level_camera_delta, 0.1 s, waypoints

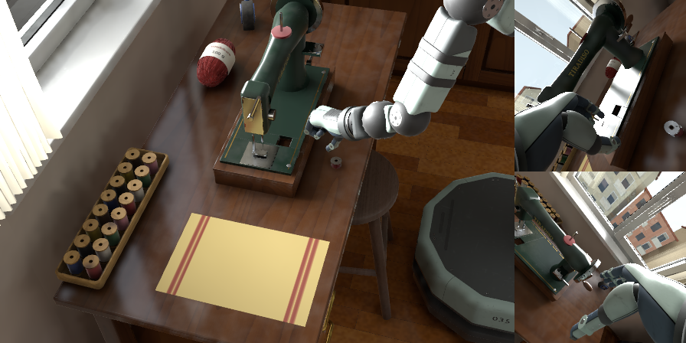R 190 753 1282, 0 100 0, -96 0 30, 81, tips 13 -10 103, 18 89 104, 3 90 105, -11 90 102. L 72 983 993, -25 95 16, 70 30 -65, 25, tips 13 -11 105, 13 -61 105, 5 -37 62, -8 -34 55. Camera 1109, -4 73 68, 100 6 0

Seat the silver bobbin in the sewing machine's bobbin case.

R500500500500500500500 L518525517491502497500t500497500i500498501m500500501r500500501
